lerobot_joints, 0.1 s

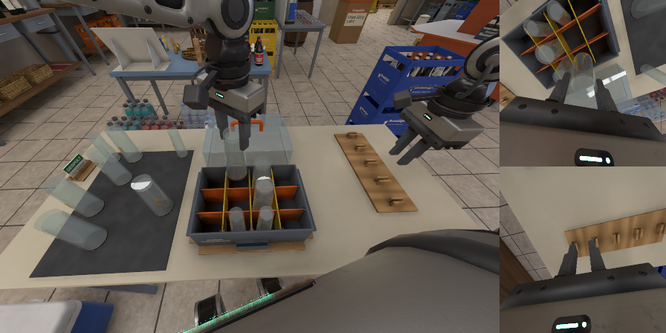R joints 80 109 -75 124 -84 92 -59, 257 -453 172, 1 0 -100, 96 -28 1, 22. L joints 122 -3 -111 84 125 -75 20, 385 -81 222, 0 1 -100, 83 55 0, 46. Torso joints 392. Base. Head -19 50. Camera 113 -25 460, 60 -20 -77, -32 -95 0
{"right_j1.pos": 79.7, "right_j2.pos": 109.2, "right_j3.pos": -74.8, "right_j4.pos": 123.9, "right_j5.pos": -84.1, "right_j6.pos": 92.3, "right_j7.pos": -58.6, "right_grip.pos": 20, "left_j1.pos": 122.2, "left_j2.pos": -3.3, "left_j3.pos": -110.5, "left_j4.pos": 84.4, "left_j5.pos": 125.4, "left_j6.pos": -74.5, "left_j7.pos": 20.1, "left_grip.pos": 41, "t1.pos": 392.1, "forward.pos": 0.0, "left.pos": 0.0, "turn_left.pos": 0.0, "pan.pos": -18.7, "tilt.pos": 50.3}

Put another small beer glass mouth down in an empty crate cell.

{"right_j1.pos": 79.7, "right_j2.pos": 109.2, "right_j3.pos": -74.8, "right_j4.pos": 123.9, "right_j5.pos": -84.2, "right_j6.pos": 92.3, "right_j7.pos": -58.5, "right_grip.pos": 20, "left_j1.pos": 121.5, "left_j2.pos": -3.4, "left_j3.pos": -110.9, "left_j4.pos": 84.8, "left_j5.pos": 124.7, "left_j6.pos": -73.8, "left_j7.pos": 20.4, "left_grip.pos": 32, "t1.pos": 392.1, "forward.pos": 0.0, "left.pos": 0.0, "turn_left.pos": 0.0, "pan.pos": -18.7, "tilt.pos": 50.3}
